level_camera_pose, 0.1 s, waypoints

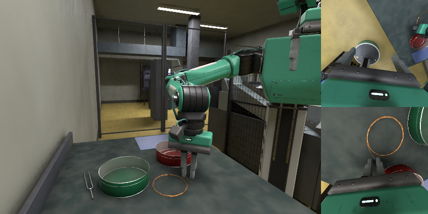R 81 263 429, -1 100 1, -93 -1 36, 12. L 379 -31 393, 0 100 0, -90 0 45, 110. Camera 275, 0 18 98, 100 -1 0
R520566357499600501407499536012 L595492348500600500410500545110

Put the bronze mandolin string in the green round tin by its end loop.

R520566356499600501407499536012
